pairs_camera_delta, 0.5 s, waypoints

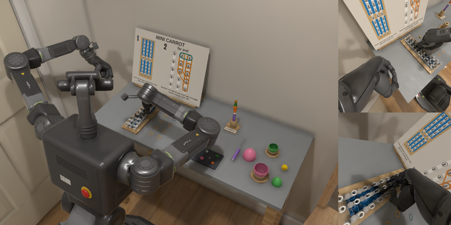R -101 -9 1616, 5 73 68, -5 -68 73, 0, tips 18 36 106, 20 55 108, 6 45 63, -10 43 56, -22 42 51. L -314 -143 1634, 6 99 9, -73 11 -67, 0, tips 17 -40 106, 20 -51 107, 6 -44 68, -10 -42 60, -22 -40 55. Base. Camera 1132, -5 -73 -69

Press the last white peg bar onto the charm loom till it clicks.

R: position x=+1 y=+1 z=+0 rotation rx=-0.1 ry=+2.5 rz=+3.0 thumb thumb_x=+1 thumb_y=+9 thumb_z=-4 index index_x=+0 index_y=-8 index_z=-5 middle middle_x=+0 middle_y=+0 middle_z=+1 ring ring_x=+0 ring_y=+0 ring_z=+0 little little_x=+0 little_y=+0 little_z=+0 | L: position x=+0 y=+0 z=+0 thumb thumb_x=+0 thumb_y=-1 thumb_z=-1 index index_x=+0 index_y=+2 index_z=-1 middle middle_x=+0 middle_y=+0 middle_z=+0 ring ring_x=+0 ring_y=+0 ring_z=+0 little little_x=+1 little_y=+0 little_z=-1 | base forward=+0 left=+0 turn_left=+0.0
